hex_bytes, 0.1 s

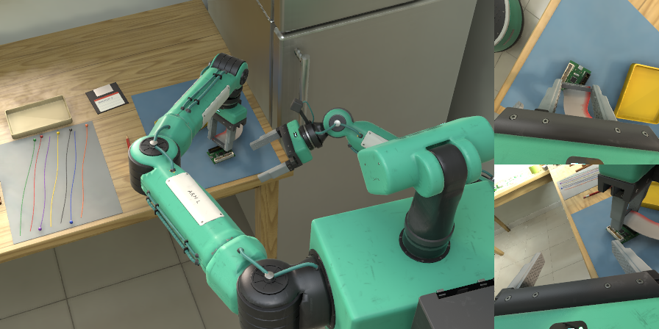R 11 1395 1239, -89 41 -20, -15 14 98, 110. L -86 1414 1327, -13 98 -12, -72 -1 69, 47. Camera 1463, -1 75 66, 100 1 0

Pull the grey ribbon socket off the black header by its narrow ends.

8008008008008008000008007DE7FD7A68179AFA99
